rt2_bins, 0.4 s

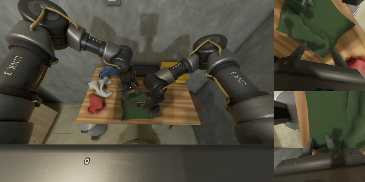R 351 -82 13, 0 0 -100, 97 24 0, 40. L 454 44 83, -1 -5 -100, -50 87 -4, 84. Base. Head 0 55. Camera 122 0 603, 57 0 -82, 0 -100 0

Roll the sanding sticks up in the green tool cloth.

0 128 128 128 128 128 128 162 154 112 115 136 127 77 61 128 128 128 128 128
